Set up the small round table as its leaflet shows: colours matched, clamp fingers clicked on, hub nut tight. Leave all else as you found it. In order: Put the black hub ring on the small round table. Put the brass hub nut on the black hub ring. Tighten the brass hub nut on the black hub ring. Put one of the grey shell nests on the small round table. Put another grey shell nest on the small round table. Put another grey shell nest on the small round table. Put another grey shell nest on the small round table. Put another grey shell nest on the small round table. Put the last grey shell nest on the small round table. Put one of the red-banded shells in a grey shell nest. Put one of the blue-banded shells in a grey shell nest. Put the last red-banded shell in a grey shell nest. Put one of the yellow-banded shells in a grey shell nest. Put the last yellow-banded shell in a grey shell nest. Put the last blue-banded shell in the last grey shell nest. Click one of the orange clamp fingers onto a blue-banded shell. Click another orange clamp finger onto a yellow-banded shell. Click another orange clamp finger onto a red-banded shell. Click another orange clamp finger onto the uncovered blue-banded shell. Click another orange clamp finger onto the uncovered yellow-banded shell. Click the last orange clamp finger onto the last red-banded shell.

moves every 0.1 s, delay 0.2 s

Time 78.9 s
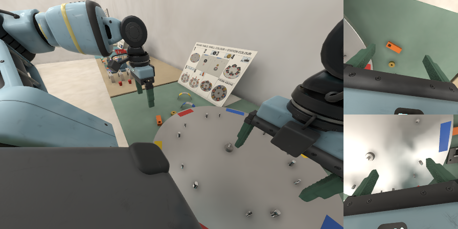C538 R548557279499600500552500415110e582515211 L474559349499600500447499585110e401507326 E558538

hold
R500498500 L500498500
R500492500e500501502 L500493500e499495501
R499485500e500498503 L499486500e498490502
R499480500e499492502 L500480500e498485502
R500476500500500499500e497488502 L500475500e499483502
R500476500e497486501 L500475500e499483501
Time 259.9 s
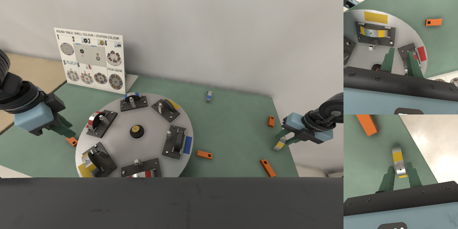C554 R617615299500600500579500438029e646544229 L422579290500600500435500576029e359535248 E500554

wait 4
R500500500500500500497
hold
R500500500500500500497
hold
R500500500500500500497
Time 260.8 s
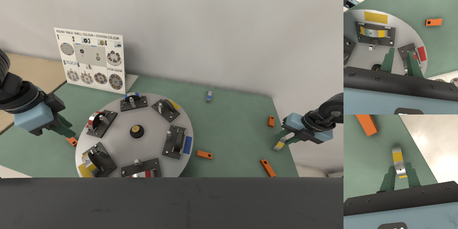C554 R617615299500600500579500438023e646544229 L422579290500600500435500576029e359535248 E500554

hold
R500500500500500500497
hold
R500500500500500500497
hold
R500497500
R499493500
R492488502500497500500
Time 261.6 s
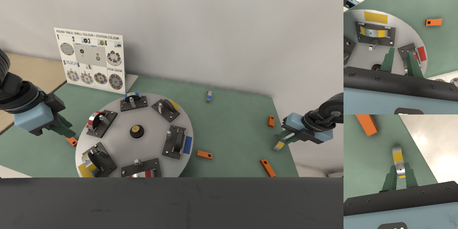C554 R617614299500600500579500438019e646544229 L422579290500600500435500576029e359535248 E500554

R483483505500494500500
R471481509500490500500
R460483512500487500500
R453485514500484500500e492501536
R451486515500483500500
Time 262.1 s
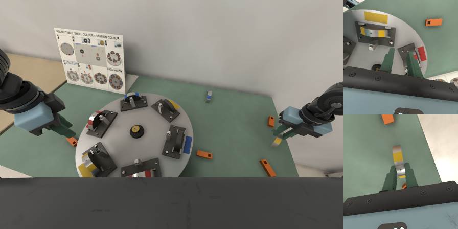C554 R605606303500600500587500450019e645545237 L422579290500600500435500576029e359535248 E500554

R451485515500483500500
R451486514500483500500
R451486515500483501500
R450486515500483501500
R450486515500484500500e472496543
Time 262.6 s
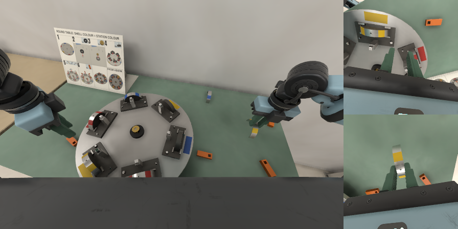C554 R578598310500600500598500481019e636546260 L422579290500600500435500576029e359535248 E500554

R450486515500484500500e468493542
R451486515500483500500
R451486515500483500500
R451486515500483500500
R450486515500483500500
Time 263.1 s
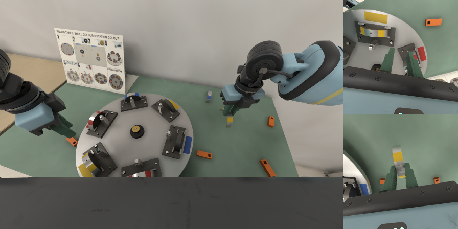C554 R551591319500600500599500513019e618543282 L422579290500600500435500576029e359535248 E500554

R450486514500483501500
R451486514500483501500
R451486515501483500500e455488521
R450487515501483500500
R450490515500483500500
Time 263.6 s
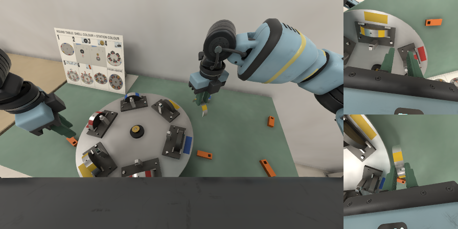C554 R523583326500600500590500544019e594539297 L422579290500600500435500576029e359535248 E500554

R451493515500483500500
R456500513501485500500
R464508511501488500500
R476513508501492501500
R487513504501495501500
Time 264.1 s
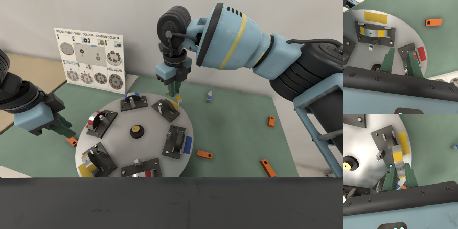C554 R499581333500600500573500568019e569537303 L423579290500600500435500576029e360535248 E500554

R495509502
hold
hold
hold
R501502500
R501504500
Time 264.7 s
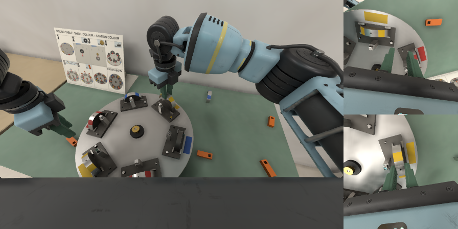C554 R495585335500600500570500571019e565539303 L422579290500600500435500576029e359535248 E500554

R500505499
R500505499
R500505499
R501505500
R501506500
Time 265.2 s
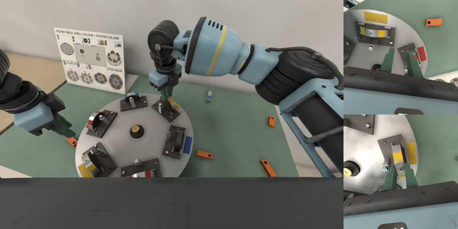C554 R495587334499600501570500571019e566540303 L422579290500600500435500576029e359535248 E500554

R501506499
R500506499
R500505500
R500505500
R500505500
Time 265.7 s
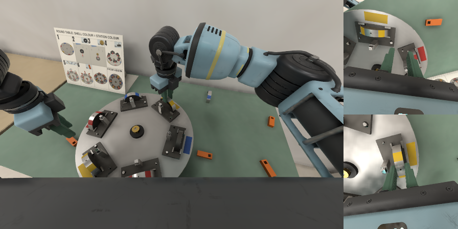C554 R495591334500600500570500571019e566542303 L422579290500600500435500576029e359535248 E500554

R500506500
R500505500
R500505500
R500505500
R500505500
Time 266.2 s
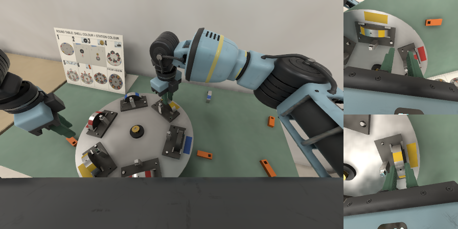C554 R495594334500600501570500571019e566543303 L422579290500600500435500576029e359535248 E500554

hold
hold
R500501499500500500510
hold
hold
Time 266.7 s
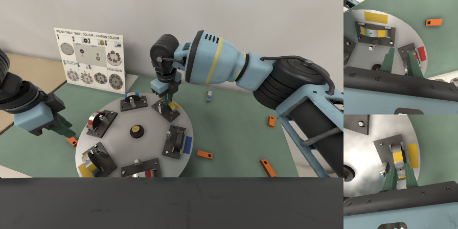C554 R495595334500600501570500571026e566544303 L422579290500600500435500576029e359535248 E500554

hold
R500499500
R500495500
R501489501
R503482502500502500500
R508478505500505500500
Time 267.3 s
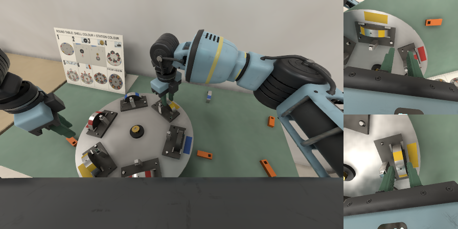C554 R496593334499600501570500571029e567543303 L422579290500600500435500576029e359535248 E500554

R518484511500509500500
R528494516500514500500
R537504522500519500500
R542511525500522500500
R544516526500523500500
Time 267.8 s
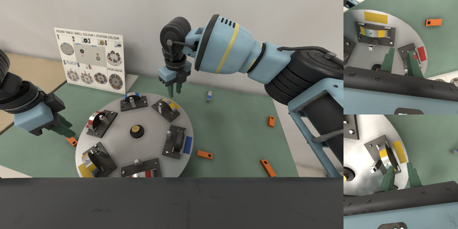C554 R507587341500600501584500554029e574540302 L422579290500600500435500576029e359535248 E500554

R545517526500523500500
R545517526500523500500
R544517526500523500500
R544517525500523500500
R543517525500522500500
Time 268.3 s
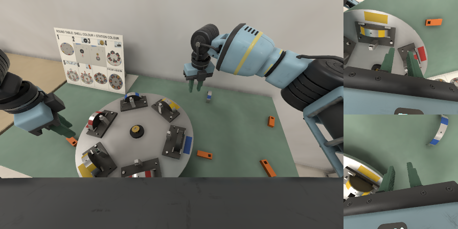C554 R531596355500600500599500513029e585544300 L422579290500600500435500576029e359535248 E500554

R541516524500521499500
R537514521500519499500
R527510516501514500500
R517506510501509500500
R509503505
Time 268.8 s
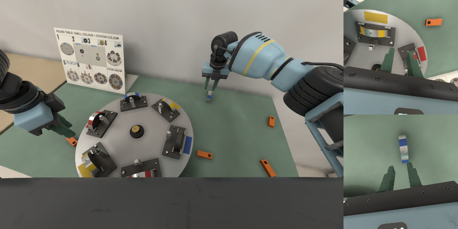C554 R552604367500600500597500477029e588548299 L422579290500600500435500576029e359535248 E500554

hold
hold
hold
R499502500500501500500
R499506501
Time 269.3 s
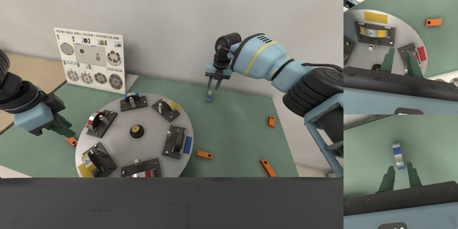C554 R554605369500600500596500473029e588548299 L422579290500600500435500576029e359535248 E500554

R499511502
R498515502
R498517501
R499516500
R500512500
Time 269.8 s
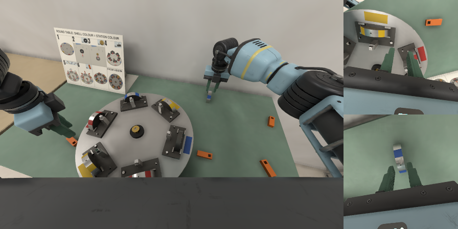C554 R553611369500600500596500472029e586551299 L422579290500600500435500576029e359535248 E500554

R500507500
R500503500
hold
hold
R500500500500500500497
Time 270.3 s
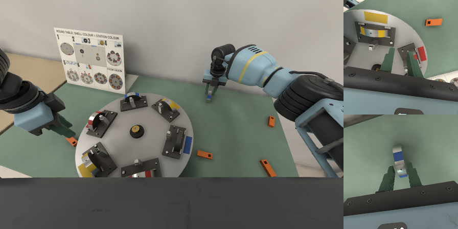C554 R553615369500600500596500472029e585553299 L422579290500600500435500576029e359535248 E500554

hold
R500500500500500500497
hold
R500500500500500500497
hold
R500500500500500500497
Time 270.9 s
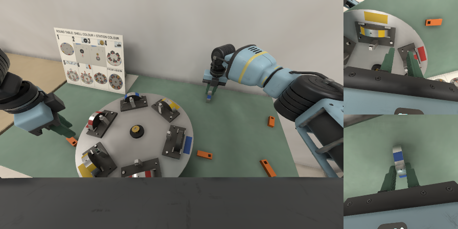C554 R553615369500600500596500472020e585553299 L422579290500600500435500576029e359535248 E500554

hold
R500499500500500500497
R500495499
R498489497
R493482489
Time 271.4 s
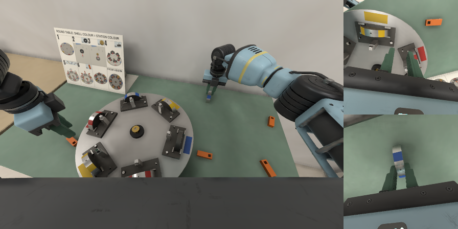C554 R553614369500600500596500472019e586552299 L422579290500600500435500576029e359535248 E500554

R487477480
R481476469
R477477462500500500500
R475477458
R473477457
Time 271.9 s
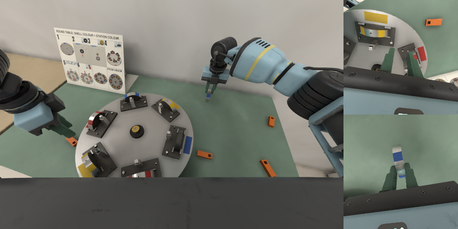C554 R547604358500600500596500473019e595548296 L422579290500600500435500576029e359535248 E500554

R473477457e508488497
R473477457
R474478456
R473478456
R473478457499499501500
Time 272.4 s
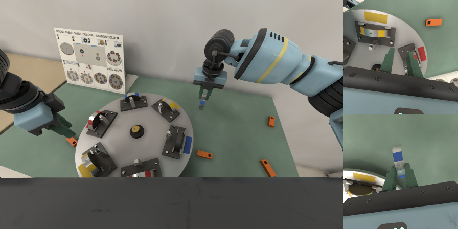C554 R533591335500600501596500473019e599542295 L422579290500600500435500576029e359535248 E500554

R472479457
R472484455
R472489454
R472496455e479493507
R473502458500499500500
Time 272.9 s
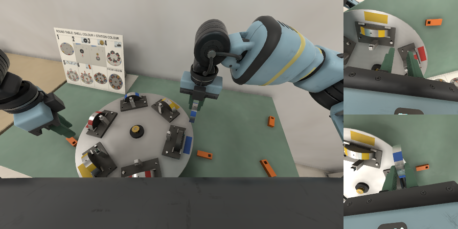C554 R518581311500600501596500473019e592538298 L422579290500600500435500576029e359535248 E500554

R479511466
R485517475
R492517486
R497513495
R499507499
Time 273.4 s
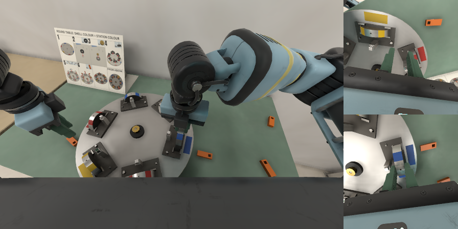C554 R507585292500600501597500474019e583540301 L423579290500600500435500576029e359535248 E500554

hold
R500500500
hold
hold
R500502500
R501504501
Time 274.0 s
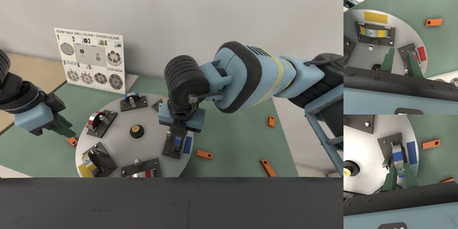C554 R507588292500600501597500474019e583541301 L422579290500600500435500576029e359535248 E500554

R501505501
R501505500
R501505500
R501505500
R501506500
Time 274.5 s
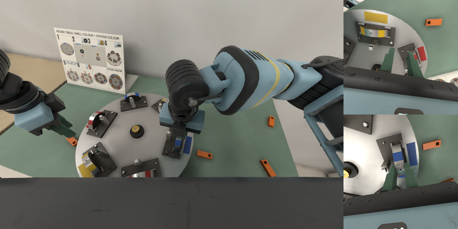C554 R507591292500600501597500474019e584543300 L422579290500600500435500576029e359535248 E500554

R500506500
R500505500
R500505500
R500505500
R500505500
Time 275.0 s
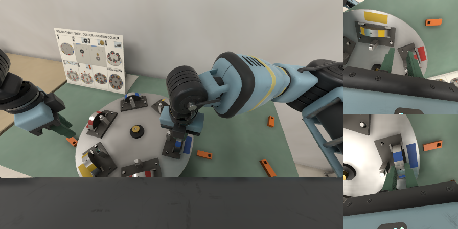C554 R507594292500600501597500474019e584545300 L422579290500600500435500576029e359535248 E500554

R500503500
hold
hold
R500500500
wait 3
R500500500500500500510 L496503501500504500507
R500499500 L491507503500510500500
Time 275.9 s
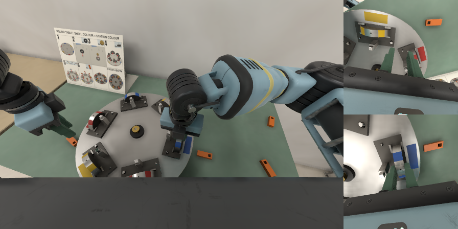C554 R507595292500600501597500474019e584545300 L422579290500600500435500576029e359535248 E500554

R499496500 L484513505500517500500
R500490500 L478517506500523500500
R504483500500503500500 L473521508500528500500
R510479500500508500500 L471524509500532500500
R520482500499516500500 L470526509500533501500
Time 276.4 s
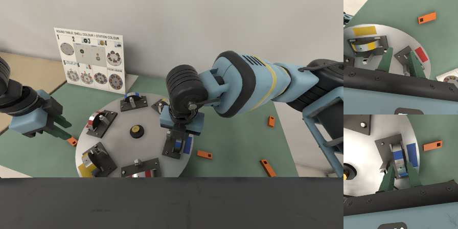C554 R508590292500600501596500473029e585543300 L413587293500600500465500594036e357539241 E500554

R530487500499524501500 L470527509500533501500
R539493499500530500500 L470528509500533501500
R544496499500533500500 L471530509501533500500
R545497500500535500500 L472530509501530500500
R545497500499535500500e543497473 L476528507500527501500
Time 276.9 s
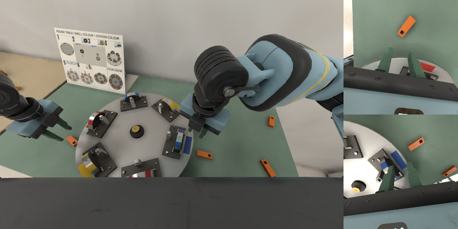C554 R525584292499600500574501432029e602540293 L397602298500600500526500596036e355542234 E500554

R545498500499535500500e543495469 L483522505500520501500
R546498499500535500500 L489514504500513500500
R546497499500535499500 L494506502500506500500
R545497500500535499500
R545497500500535500500 L500500500
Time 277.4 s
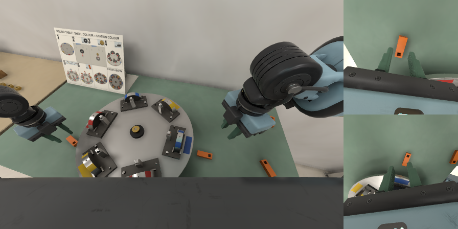C554 R550583292499600500515500401029e625539276 L388612301500600499556500583036e355543233 E500554

R544497499499534500500
R542498499499532499500
R538498500500529499500
R528498501500522500500
R518499500500514500500
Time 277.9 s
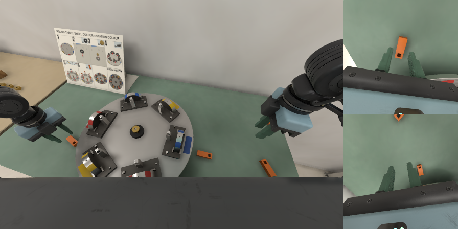C554 R573581292500600500454500411029e639539254 L388612301500600500556500583036e355543233 E500554

R508500500500507499500
R502500500
hold
hold
R500500500
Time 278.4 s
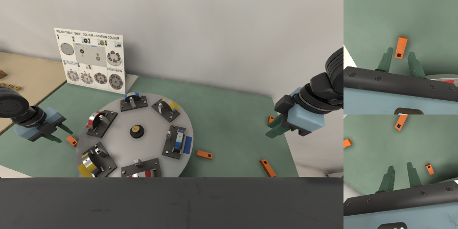C554 R578581292500600500443500418029e641539250 L388612301500600500556500583036e355543233 E500554

hold
L501500500
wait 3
L500503499
L501507499
L501512499
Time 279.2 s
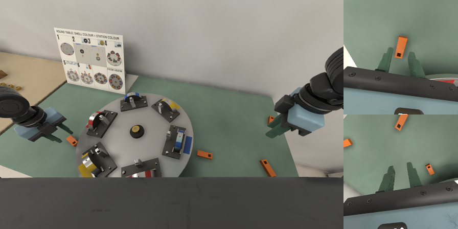C554 R578581292500600500443500418029e641539250 L388613301500600500556500583036e355544233 E500554

L502516499501500500500
L502518499
L501518499
L500513500
L500508500
